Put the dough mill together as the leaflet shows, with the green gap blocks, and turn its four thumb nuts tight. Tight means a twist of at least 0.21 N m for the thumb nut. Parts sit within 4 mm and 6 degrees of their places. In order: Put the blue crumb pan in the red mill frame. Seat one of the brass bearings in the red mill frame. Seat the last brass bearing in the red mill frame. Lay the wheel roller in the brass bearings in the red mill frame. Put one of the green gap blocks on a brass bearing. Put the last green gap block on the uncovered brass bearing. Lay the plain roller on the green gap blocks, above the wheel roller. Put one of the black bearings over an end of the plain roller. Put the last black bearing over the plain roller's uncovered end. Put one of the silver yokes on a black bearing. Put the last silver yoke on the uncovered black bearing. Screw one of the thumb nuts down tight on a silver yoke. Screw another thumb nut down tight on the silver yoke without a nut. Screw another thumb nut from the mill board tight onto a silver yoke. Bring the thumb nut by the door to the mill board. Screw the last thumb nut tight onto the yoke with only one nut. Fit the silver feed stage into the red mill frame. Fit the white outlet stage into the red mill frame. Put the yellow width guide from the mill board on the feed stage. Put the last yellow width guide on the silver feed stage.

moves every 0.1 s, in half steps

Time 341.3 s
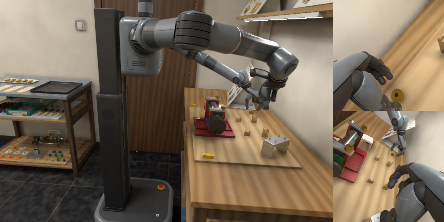C521 R603574459500600500531500595028t518516608i527577609m506544575r487540566e520503403 L644620579499600500408500540047t517485623i526421624m506421624r487460567e543539616

hold
L500500500
hold
L500506500t500494500i500505500m500505500
L498518500
L496526501500498500500
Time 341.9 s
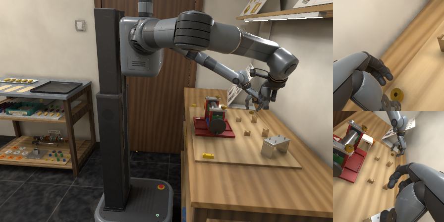C521 R603574459500600500531500595028t518516608i527577609m506544575r487540566e520503403 L644622579500600500408500540040t517481623i526425624m506425624r487460567e543540615

L496530501t500496500i500504500m500504500
L498526500t500497500i500504500m500504500
L500518500t500497500i500504500m500504500
Lt500496500i500504500m500504500
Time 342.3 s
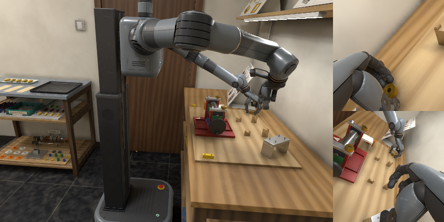C521 R603574459500600500531500595028t518516608i527577609m506544575r487540566e520503403 L644627579500600500408500539032t517478624i526429624m506429624r487460567e543543613

L500504500i500504500m500504500
Lt500496500i500504500m500504500
Lt500495500i500504500m500504500
Lt500494500i500504500m500504500
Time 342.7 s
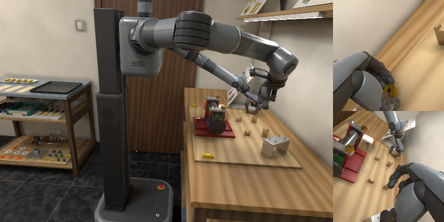C521 R603574459500600500531500595028t518516608i527577609m506544575r487540566e520503403 L644627579499600500408499539026t517477624i525434625m506434624r487460567e543543613

Li500504500m500504500
Lt500493499i500505500m500504500
Lt500495499i500501500m500500499
L500502500t501483496i500505498m500504498r500500498
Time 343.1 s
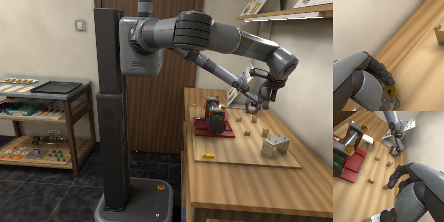C521 R603574459500600500531500595028t518516608i527577609m506544575r487540566e520503403 L644627579499600500408499539023t517476624i525437625m506437625r487460567e543542613

L500498500t502472491i499511496m500510496r500500497
L502486500t504465487i499515494m500515494
L500468498500502500500t504468488i499516494m500515493r500500497
L488452491500506500500t505469488i499517494m500517493r500500497e493472529
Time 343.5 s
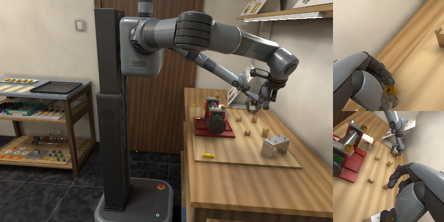C521 R603574459500600500531500595028t518516608i527577609m506544575r487540566e520503403 L644624579499600500408499539018t516472623i525437624m506437624r487460564e543541614

L467444484500512500500r500500497e484464546
L442442475500522500500m500516493r500500497
L420442464500530500500
L405440456500536500500r500499497
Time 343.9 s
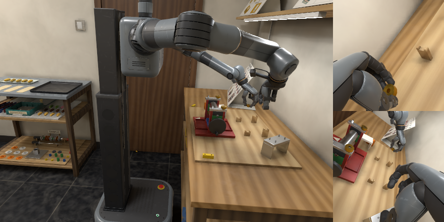C521 R603574459500600500531500595028t518516608i527577609m506544575r487540566e520503403 L633612574500600500415500552018t516472624i525437624m506437625r487460560e537533626

L398438454500538502500
L396438454500538502500
L398438452500540502500t506468487m500516492r500499499
L398440452500540502500
